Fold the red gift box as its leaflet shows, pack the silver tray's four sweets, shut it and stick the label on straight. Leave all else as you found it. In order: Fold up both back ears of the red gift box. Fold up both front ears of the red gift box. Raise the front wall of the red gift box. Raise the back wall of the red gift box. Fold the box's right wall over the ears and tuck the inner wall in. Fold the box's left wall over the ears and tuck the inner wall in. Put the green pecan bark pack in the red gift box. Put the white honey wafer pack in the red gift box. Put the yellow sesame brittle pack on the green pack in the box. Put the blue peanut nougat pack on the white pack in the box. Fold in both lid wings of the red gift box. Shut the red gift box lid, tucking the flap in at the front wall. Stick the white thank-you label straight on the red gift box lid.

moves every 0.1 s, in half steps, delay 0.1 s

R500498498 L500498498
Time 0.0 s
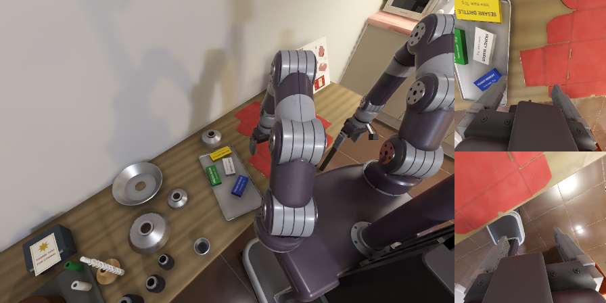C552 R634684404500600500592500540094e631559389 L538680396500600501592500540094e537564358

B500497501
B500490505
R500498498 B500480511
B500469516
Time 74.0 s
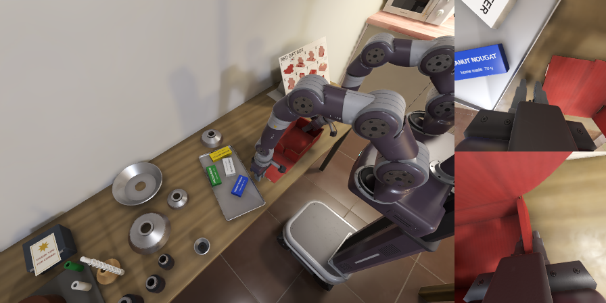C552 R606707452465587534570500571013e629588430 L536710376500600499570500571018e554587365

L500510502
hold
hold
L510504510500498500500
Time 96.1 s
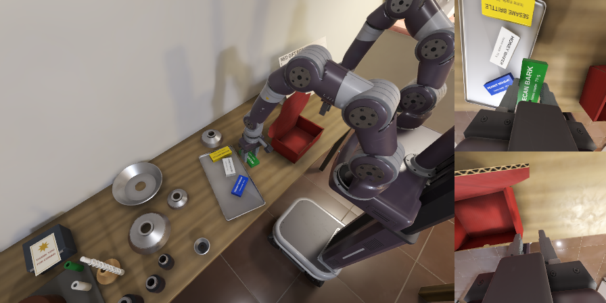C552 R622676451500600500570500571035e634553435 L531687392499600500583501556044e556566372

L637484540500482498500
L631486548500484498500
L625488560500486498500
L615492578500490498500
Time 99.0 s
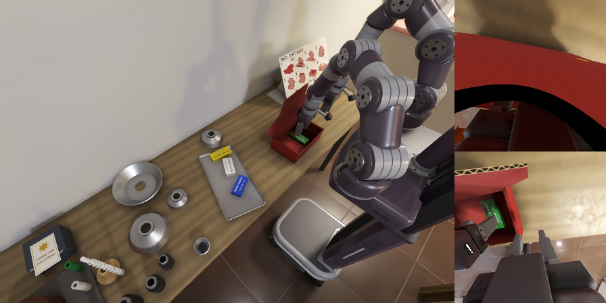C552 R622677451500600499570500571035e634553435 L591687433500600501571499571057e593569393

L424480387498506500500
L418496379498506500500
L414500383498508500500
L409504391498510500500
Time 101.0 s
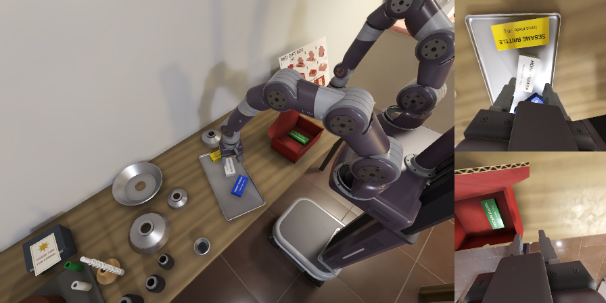C552 R622676451500600500570500571035e634552435 L503696389500600500598500522057e538583367

L480546504
L484552502
L494542500
L502524498
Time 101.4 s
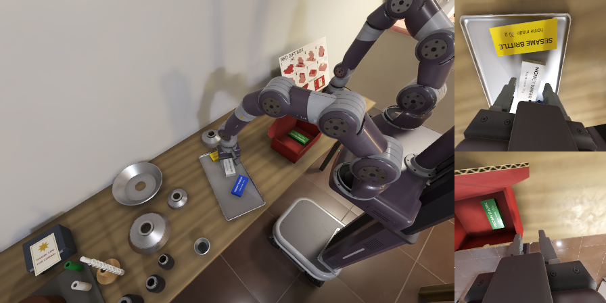C552 R622677451500600500570500571035e634552435 L500705390500600500598500522057e535592369

hold
hold
hold
L500498500500502500496
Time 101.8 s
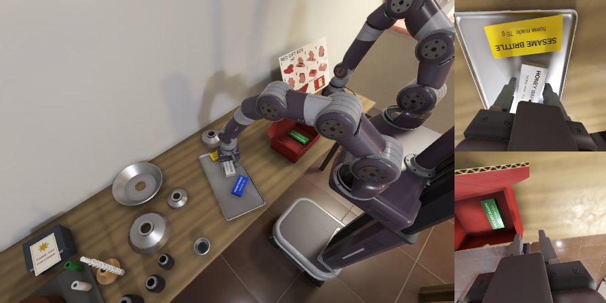C552 R622676451500600500570500571035e634552435 L500707390500600500598500522057e535593369

hold
L502498500500500500496
hold
L502498498500500500496
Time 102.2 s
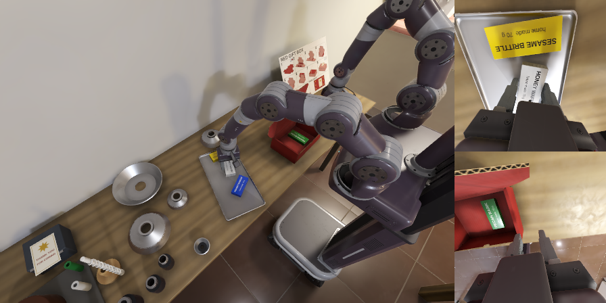C552 R622676451500600500570500571035e634552435 L500707390500600500598500521049e535593369

hold
L502498498500500500496
hold
L502492500500500500496
L504456500
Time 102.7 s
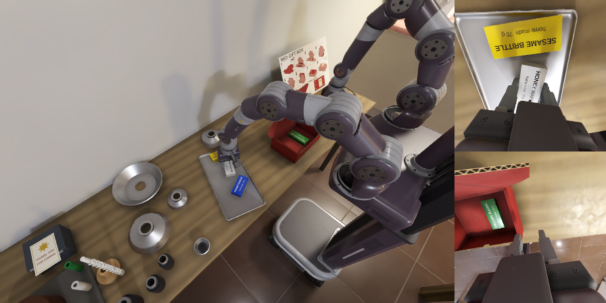C552 R622676451500600500570500571035e634552435 L500707390500600500598500521045e535592369

L512420502500498500500
L550412505498488500500
L594430509498480500500
L626454512500474500500
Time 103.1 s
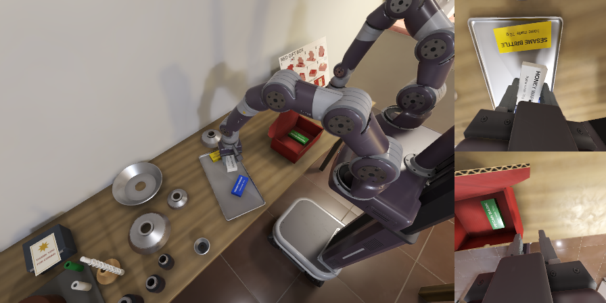C552 R622676451500600500570500571035e634552435 L506693391499600500596501527045e542577369

L636470512500472500500
L640478512500470498500
L640482512500470498500
L640482512500470498500
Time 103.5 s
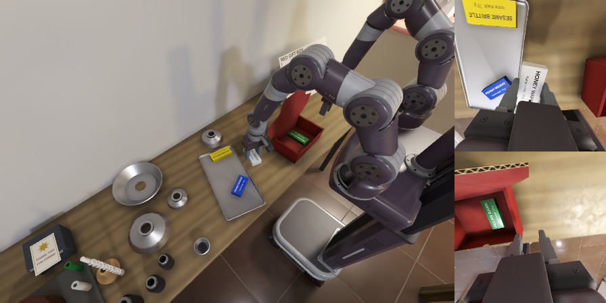C552 R622677451500600500570500571035e634553435 L534687393499600500589501546045e558566373

L638482514500470498500
L632484528500472498500
L627486548500476498500
L609492575500482498500
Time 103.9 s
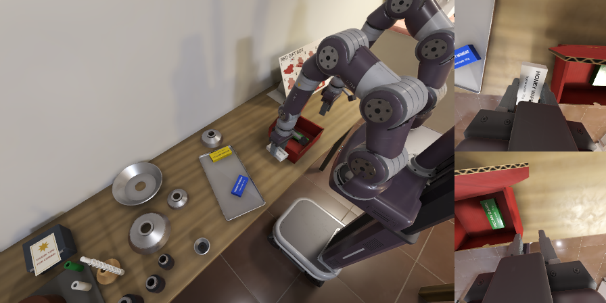C552 R622676451500600500570500571035e634553435 L561684398498600500578502563045e576561378

L593500597500486498500
L579520605502490496500
L567544597502492498500
L543576561
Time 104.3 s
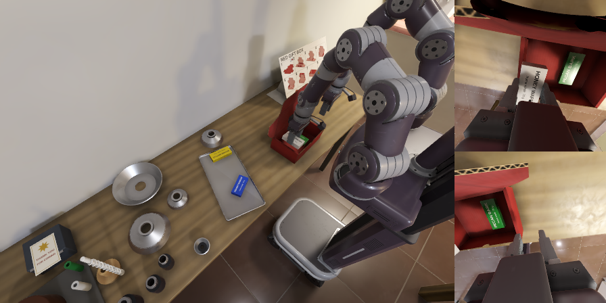C552 R622677451500600500570500571035e634553435 L580686418499600499572501570045e587568390

L520594526
L506584504
L500562500
L500538498
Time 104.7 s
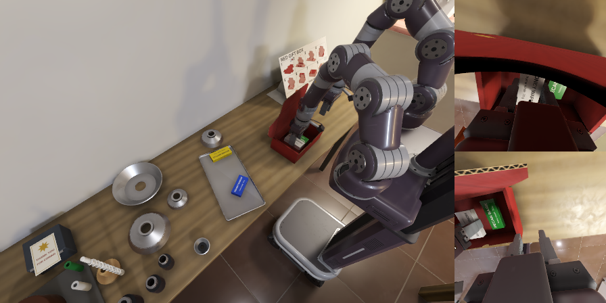C552 R622677451500600500570500571035e634552435 L584703424500600499571501571045e588583398

L500522498
L500510498
L500504498
L500504498500498500500
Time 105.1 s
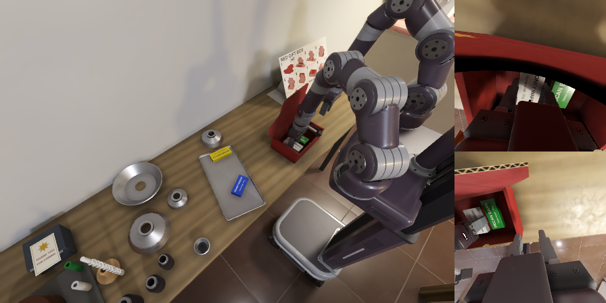C552 R622676451500600500570500571035e634553435 L584707424500600500571500571045e588585398

hold
hold
L500498498500500500500
hold
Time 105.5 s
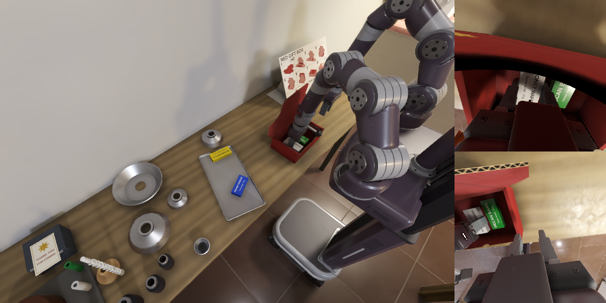C552 R622677451500600500570500571035e634553435 L584707424500600500570500571045e587585398

hold
hold
L500498498500500500512
hold
hold
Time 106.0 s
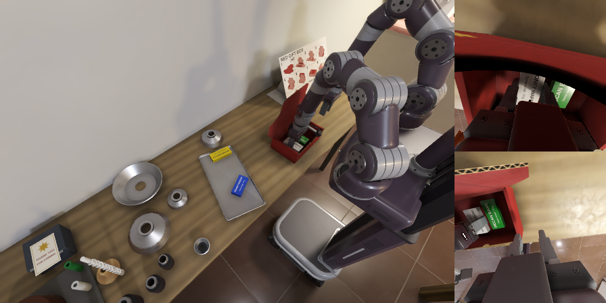C552 R622677451500600500570500571035e634553435 L584707424500600500570500571058e587585398

hold
L500496498
L500468498
L500428498
L490398486500504500500
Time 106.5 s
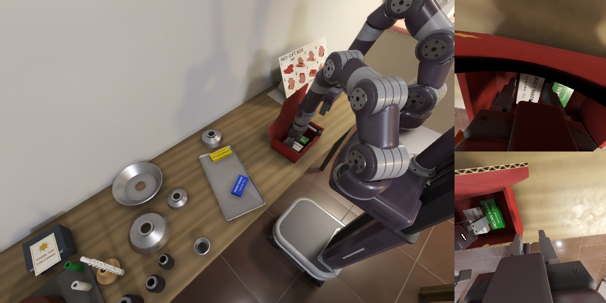C552 R622677451500600500570500571035e634553435 L584703424500600500570500571057e588579396

L478388470500510500500
L451414443498522500500
L425454415498534500500
L409486399498540500500
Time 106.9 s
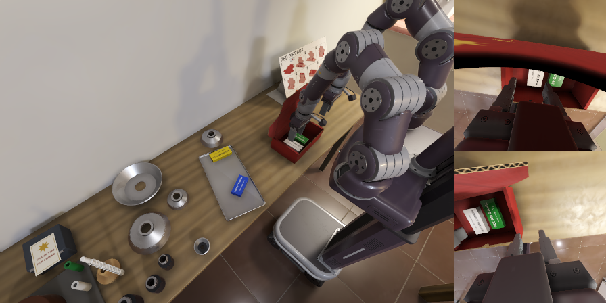C552 R622677451500600500571500571035e634553435 L577684416500600500578500563057e582564384

L403496399498542500500
L395504419498552500500
L383510444498562500500
L372518478500572502500
